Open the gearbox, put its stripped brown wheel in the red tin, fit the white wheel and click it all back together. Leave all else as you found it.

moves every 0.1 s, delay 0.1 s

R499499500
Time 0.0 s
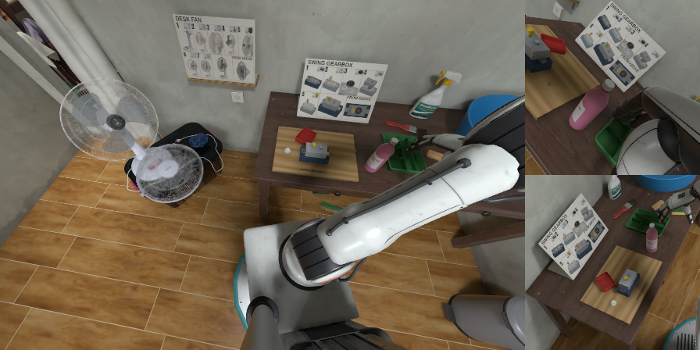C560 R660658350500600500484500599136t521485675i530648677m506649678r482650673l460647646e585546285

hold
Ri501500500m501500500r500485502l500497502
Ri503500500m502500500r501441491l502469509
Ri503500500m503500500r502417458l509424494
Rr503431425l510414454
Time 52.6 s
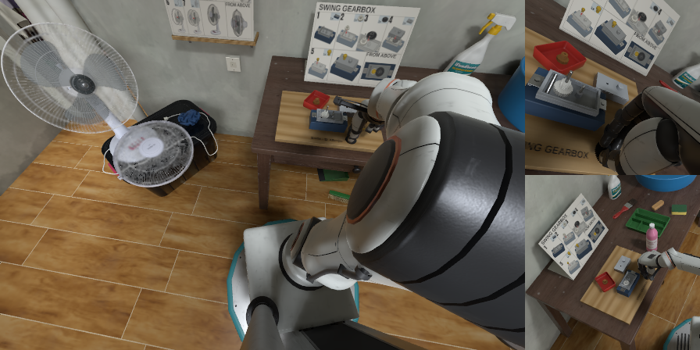C559 R587636375500600500548500588003t522554677i533576678m509580678r486557589l470557580e531528261

R499480501500497500500r500501496l500501497
R496468505500493500500t500511496i499496498r500501496l500501497
R490459510501489500500r499501496l500501497
R482460519501487500500t500513496i499495498m500492497r499501496l500501497
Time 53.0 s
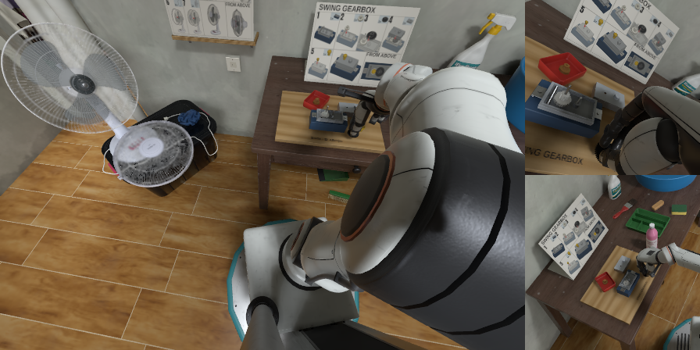C559 R586626376501600501542499591002t522554677i534576677m509580678r486558584l470558576e530529258

R476467527501486500500t500514496m499491496l500501497
R471479532500487501500t500515495i498494498r500502498
R470489533501488501500i498495498
R477502526501490501500t501512496r500502499
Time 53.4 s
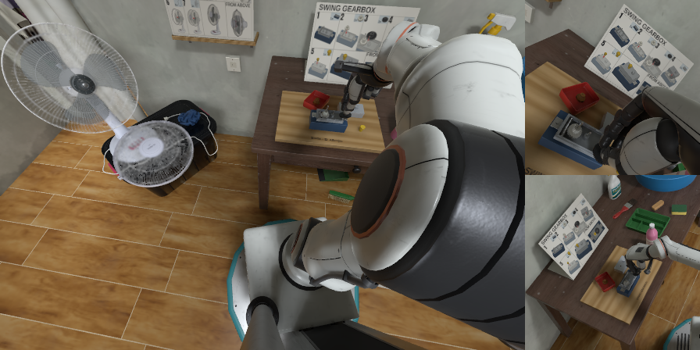C559 R575614388501600501523498597000t521561675i533574677m508574676r486559580l469559572e532529260

R484510517501493501500t501509497r499502499
R492510508
Rt501509497
hold
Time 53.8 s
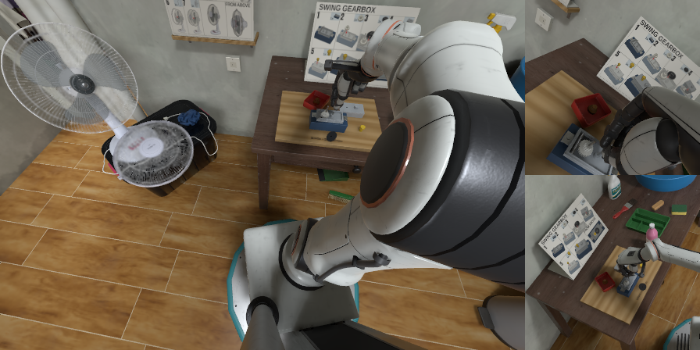C559 R569616394501600502515498599000t521561675i533574677m508574676r485561579l469559572e535528265

R500499500500500500500
Rt501507498m500498499r500501499l500501499
Rt500499500i500500501m501502501r500501497l500501498
R500500499t500498501r500500501l501500501
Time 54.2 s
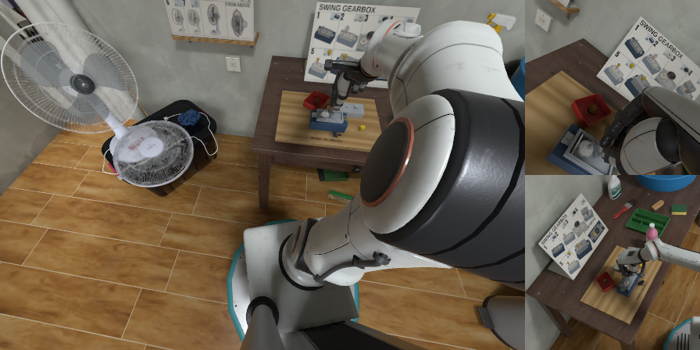C559 R569616394501600502515498599000t521561675i533574677m508574676r485561579l469560572e535528266

Rr500499504l501498504
Rr501498505l501498505
Rt501506498i500497498m500498499r501498504l500498504
Rt501511496i499494498m499495498r500500501l500500501
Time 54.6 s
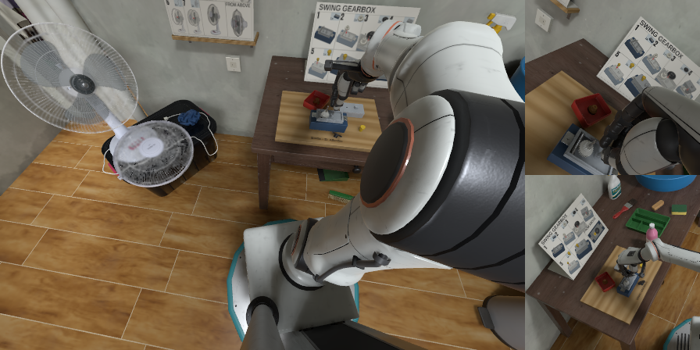C559 R569616394501600502515498599000t521559676i533575678m509575677r486560583l469558575e535528265

Ri499495498r499501497l501501498
Rt500501500i500499500m500500501l501501497
Rt500499500i500501500
Rr500500501l501500501
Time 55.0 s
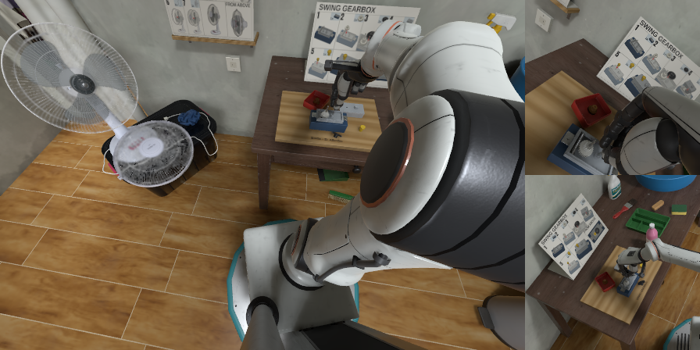C559 R569616394501600502515498599000t521560676i533574677m509574677r486560581l469559574e535528265

Ri500499500r500499503l501499503
Ri500499500r500499504l501499503
Rt501503500i500498500r500499503l501499503
Rt501509497i499496498m500497498r500500501l500500501
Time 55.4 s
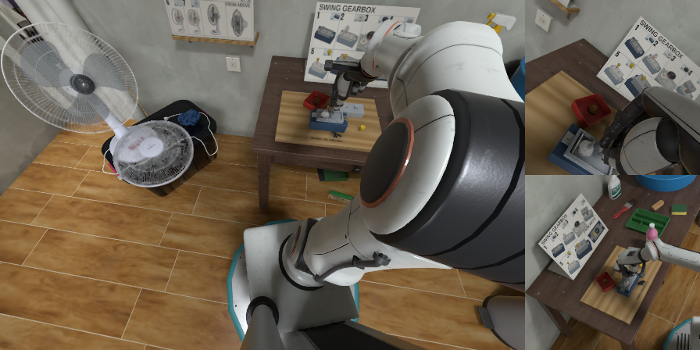C559 R569616394501600502515498599000t521559675i533574678m509575677r486559584l470557576e535528265

Rt501508498i499498499m500496498
Rt500494502i502514504m499491491
Rt500470506i500537506m498482470r500499502l501500501
Rt496439503i493558502m498484448r500498504l501500502
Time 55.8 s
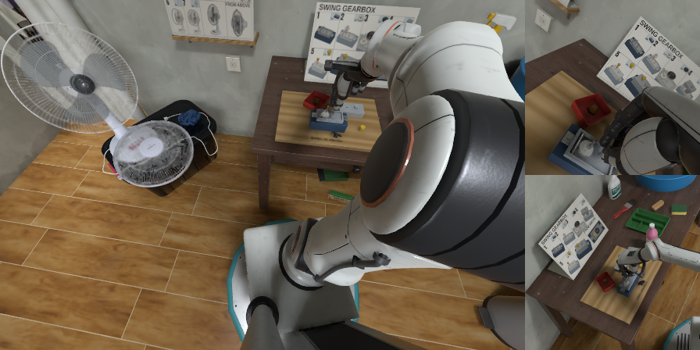C559 R569616394501600502515498599000t522557677i534582680m508570672r486559585l469557577e535528266

Rt499438498i492550497m500497442r500497505l501498504
Rt502459495i489536493m502504465r500498505l501498504
Rt502478495i493518495r500500503l501498504
Rm501502495r500500502l500500503
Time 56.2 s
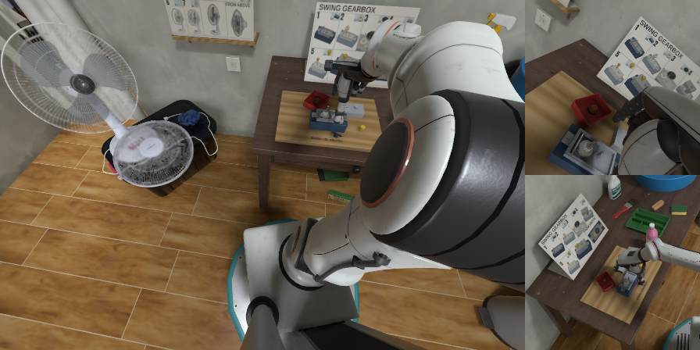C559 R569616394501600502515498599090t522491677i524644678m508560609r486556591l470555582e535528265

Rr500501502
R500499499500501500500t500507501i500497501
R500497498501504501500t500512501i500492501l500500501
R500495495503509502500t500513501i500488501
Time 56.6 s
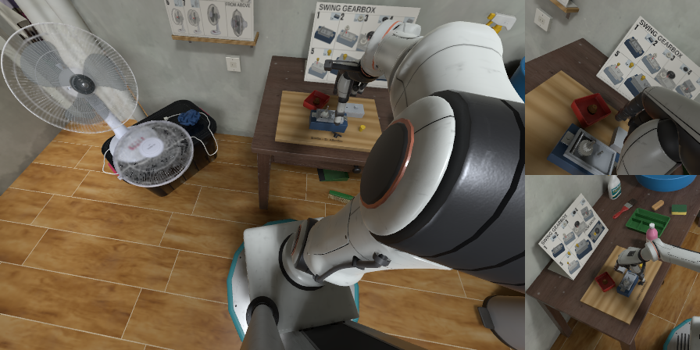C559 R569616394500600502516498599093t521489676i522645677m509562605r486557593l470555584e534528265

R500495493504513502500t500512500i500490500
R501496492504515502500t500513500i500494498
R501498492504516502500t500513500i500493499
R500500492504516502500t500513500i500489500
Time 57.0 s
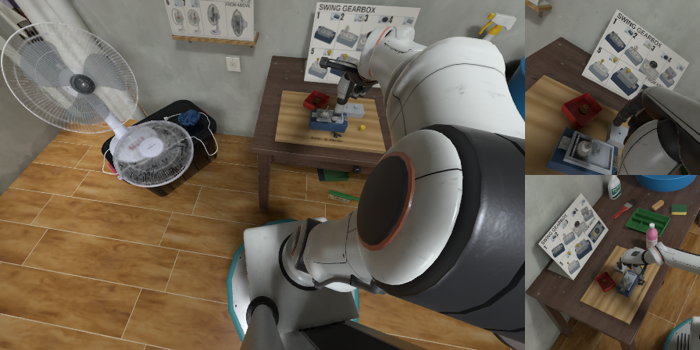C559 R570614392498600508536493593069t521506677i522631678m509562605r486557593l469555585e533529259

R500500492503516502500t500512500i500487500
R501501491503516503500t500510500i500488500
R500501491504516503500t500510500i500488500
R500501492504516502500t500509500i500488500
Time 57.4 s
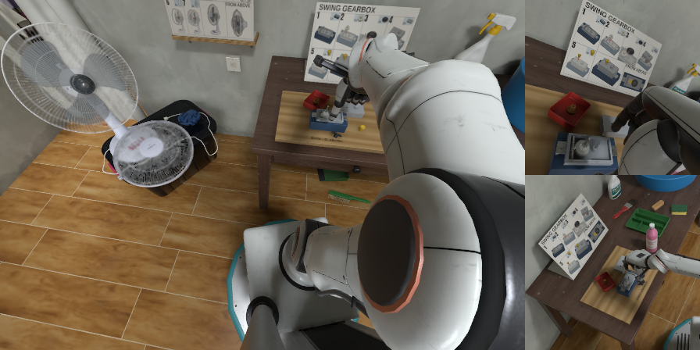C559 R570615388496599515558491581047t521520677i522615678m509562605r486557593l469555585e531530253

R500501492503516502500t500509500i500488500
R501502492503516502500t500509500i500490500
R500503492504516502500t500502500i500495500
R500503493504516503500t500503500i499497500
